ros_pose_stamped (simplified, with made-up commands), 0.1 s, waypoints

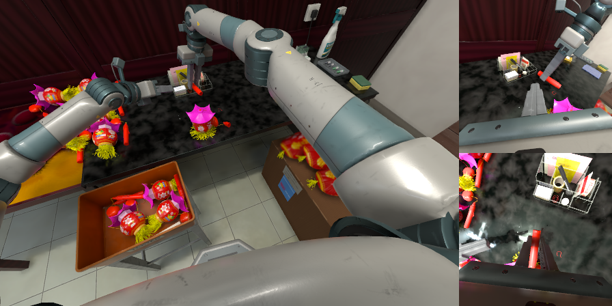R 844 -25 147, 9 22 -97, 37 -91 -17, 20. L 783 74 185, 67 -57 -47, -44 -82 37, 0. Camera 127 -16 614, 55 -14 -82, -24 -97 0
right_pose: {position: {x: 0.8444, y: -0.0248, z: 0.1471}, orientation: {x: -0.976, y: -0.181, z: -0.065, w: 0.101}}
right_gripper: {position: 0.0196}
left_pose: {position: {x: 0.7835, y: 0.0742, z: 0.1849}, orientation: {x: 0.850, y: -0.117, z: 0.432, w: 0.279}}
left_gripper: {position: 0.0000}

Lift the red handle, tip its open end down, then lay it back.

right_pose: {position: {x: 0.8576, y: -0.0121, z: 0.1615}, orientation: {x: -0.983, y: -0.082, z: -0.075, w: 0.150}}
right_gripper: {position: 0.0138}
left_pose: {position: {x: 0.7841, y: 0.0732, z: 0.1841}, orientation: {x: 0.850, y: -0.102, z: 0.435, w: 0.279}}
